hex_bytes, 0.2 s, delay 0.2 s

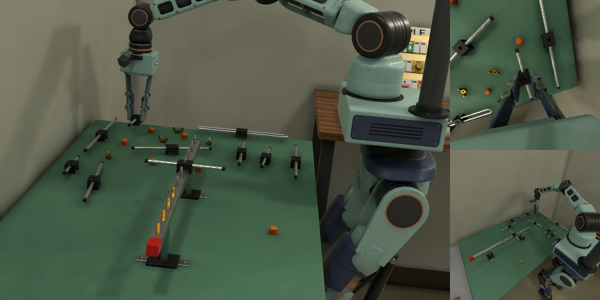R -209 588 1953, -2 100 1, -98 -2 19, 25. Base. Camera 658, 3 33 94, 100 -8 0

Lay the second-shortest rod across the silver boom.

9C761C7088007FCA4FFF9800800800
